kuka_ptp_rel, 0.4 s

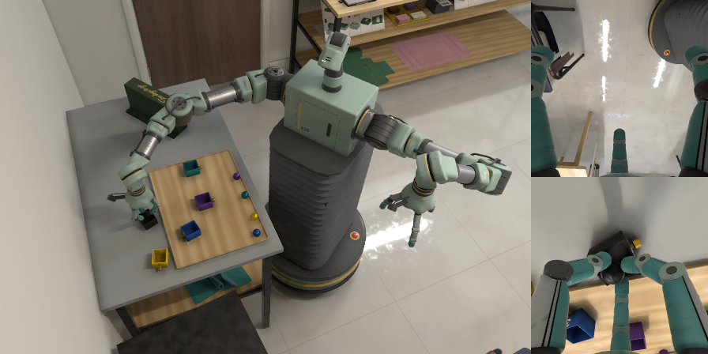R joints 95 35 -113 49 -105 94 -30, 629 -387 55, -2 -6 -100, -97 -24 3, 21, tips 0 -19 147, 10 5 143, -20 15 147. L joints 149 79 -111 117 -133 160 -118, 300 428 309, 0 0 -100, 0 -100 0, 142, tips 0 82 147, 71 -41 147, -71 -41 147. Torso joints 286. Base. Camera 1170 497 1467, -52 -34 -79, -56 83 1

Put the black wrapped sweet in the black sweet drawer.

R: PTP_REL {A1 -0.35, A2 -0.18, A3 0.11, A4 -0.18, A5 0.00, A6 -0.25, A7 0.16}
R: GRIP(6.0)
R: SET_thumb({thumb_x 0.0, thumb_y -3.4, thumb_z 1.4})
R: SET_middle({middle_x -2.3, middle_y 4.6, middle_z 2.0})
L: PTP_REL {A1 -0.10, A2 -0.03, A3 0.02, A4 -0.07, A5 0.03, A6 -0.09, A7 0.03}
